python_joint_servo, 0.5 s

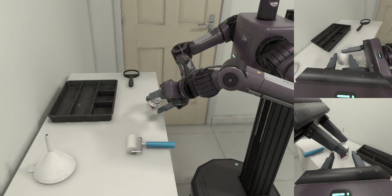R joints 65 2 -96 96 34 -54 -146, 518 253 74, 82 56 -10, 56 -76 32, 56. L joints 137 97 -126 123 -44 15 -119, 509 262 114, 62 -60 -51, -78 -54 -31, 36. Torso joints 673. Camera 575 1001 530, -3 -87 -50, -100 4 0
right.servo_j([1.132, 0.040, -1.679, 1.668, 0.591, -0.950, -2.556])
right.gripper.move(0.056)
left.servo_j([2.396, 1.695, -2.193, 2.149, -0.765, 0.258, -2.071])
left.gripper.move(0.036)
torso.move(0.673)

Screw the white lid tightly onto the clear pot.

right.servo_j([1.167, 0.226, -1.676, 1.929, 0.627, -1.019, -2.605])
left.servo_j([2.373, 1.483, -2.187, 2.103, -0.672, 0.178, -1.844])
left.gripper.move(0.028)
torso.move(0.675)
